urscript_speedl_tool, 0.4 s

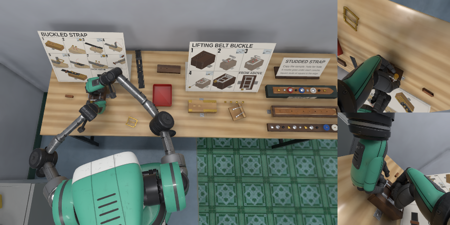R -398 1084 420, -25 97 -5, -95 -25 -19, 0, tips 21 44 80, 17 49 125, 6 43 74, -10 40 66, -22 39 60. L -410 1097 376, -60 51 62, -65 -76 0, 15, tips 15 -25 125, 16 -67 126, 7 -44 74, -10 -40 66, -22 -39 59. Base. Camera 1149, 1 96 28, 100 -1 0

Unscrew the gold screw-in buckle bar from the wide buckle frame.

speedl(in_tool([0.000, 0.000, 0.000, 0.00, 0.00, 0.00]), a=5) # right
rq_move(255) # right
set_thumb([0.000, 0.000, 0.000]) # right
set_index([0.000, 0.000, 0.000]) # right
set_middle([0.000, 0.000, 0.000]) # right
set_ring([0.000, 0.000, 0.000]) # right
set_little([0.000, 0.000, 0.000]) # right
speedl(in_tool([0.002, -0.001, 0.001, 0.00, 0.00, 0.00]), a=5) # left
rq_move(237) # left
set_thumb([0.000, -0.017, 0.000]) # left
set_index([0.003, 0.023, -0.001]) # left
set_middle([0.000, 0.000, 0.000]) # left
set_ring([0.000, 0.000, 0.000]) # left
set_little([0.000, 0.000, 0.000]) # left
set_base([0.000, 0.000, 0.000])
